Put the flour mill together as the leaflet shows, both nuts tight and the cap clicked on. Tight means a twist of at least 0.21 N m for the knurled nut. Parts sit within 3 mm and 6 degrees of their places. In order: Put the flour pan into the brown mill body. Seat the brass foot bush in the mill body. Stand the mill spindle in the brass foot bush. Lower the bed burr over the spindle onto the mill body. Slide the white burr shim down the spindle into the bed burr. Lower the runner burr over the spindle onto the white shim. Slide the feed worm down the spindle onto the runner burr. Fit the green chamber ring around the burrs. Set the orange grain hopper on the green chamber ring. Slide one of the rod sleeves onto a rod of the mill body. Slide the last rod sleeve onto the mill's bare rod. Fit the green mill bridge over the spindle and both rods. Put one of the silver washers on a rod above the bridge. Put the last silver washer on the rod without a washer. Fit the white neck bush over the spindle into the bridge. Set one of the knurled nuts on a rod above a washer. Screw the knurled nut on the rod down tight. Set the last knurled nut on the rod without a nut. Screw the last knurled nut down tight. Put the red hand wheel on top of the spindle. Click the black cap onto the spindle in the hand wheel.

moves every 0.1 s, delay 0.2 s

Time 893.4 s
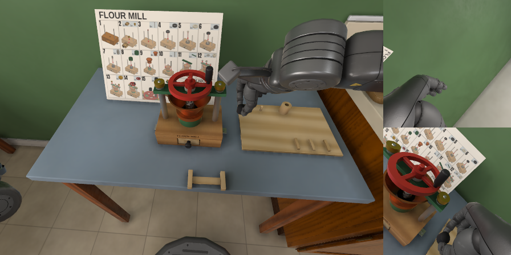C552 R530580329500600500487500599006t514532624i515561625m507545562r490543556l478541551e610528282 L394542300500400500520500402096t515511623i521396625m504395625r488395622l472397603e379591203 E504545

R469459499500506500500
R469465503500505500500
R469473509499505500500
R469483519500506500500
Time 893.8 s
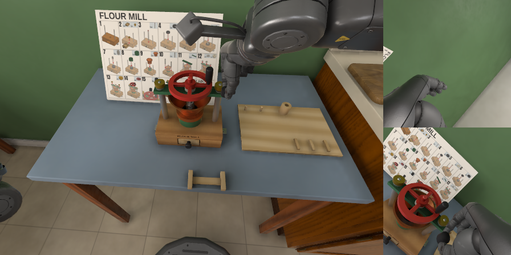C552 R517563329500600500496500600006t515532624i515561625m507545562r490543556l478541551e594515288 L394542300500400500520500402096t515511623i521396625m504395625r488395622l472397603e379591203 E504545

R469493528500506500500
R472502531500505500500t507531486r500501500
R476508530500504500500
R483511522501503500500
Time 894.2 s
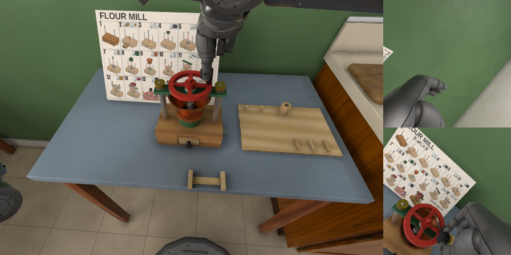C552 R505557336500600500503500600006t515532624i515561625m507545562r490543556l478541551e580513293 L394542300500400500520500402096t515511623i521396625m504395625r488395622l472397603e379591203 E504545

R492512512501502501500
R498510503
Rt502531486
R501501499
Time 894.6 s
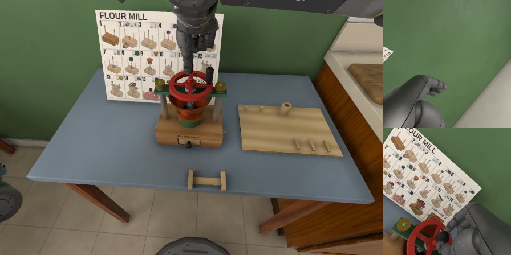C552 R499561343500600500507500600006t518532624i515561625m507545562r490543556l478542551e574515296 L394542300500400500520500402096t515511623i521396625m504395625r488395622l472397603e379591203 E504545

hold
hold
R502500499501500499500
R503501498t501530487i506469485
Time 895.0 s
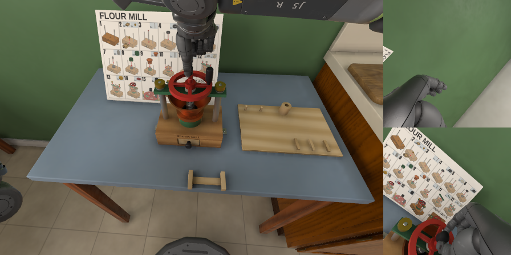C552 R498563343500600500507500600006t518532624i515561625m507545562r490543556l478542551e574515296 L394542300500400500520500402096t515511623i521396625m504395625r488395622l472397603e379591203 E504545

R503502497502500498500
R503502497502500498500
R503503497502500499500
R503504498
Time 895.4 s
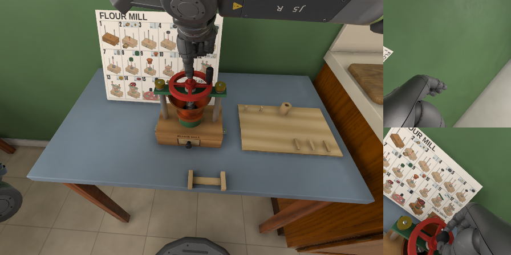C552 R499563343502600502507498600006t516532624i516561625m507545562r490543556l478542551e574515296 L394542300500400500520500402096t515511623i521396625m504395625r488395622l472397603e379591203 E504545

R502504499501500500500
R501504499
R501504499
R501505500
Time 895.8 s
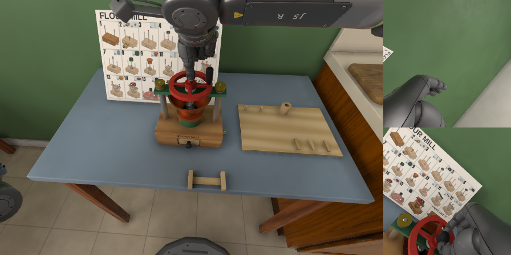C552 R500565342503600504507496600006t515533624i516561625m507545562r490543556l478542551e574515296 L394542300500400500520500402096t515511623i521396625m504395625r488395622l472397603e379591203 E504545

R501506500
R501506500
R501505500
R501505500
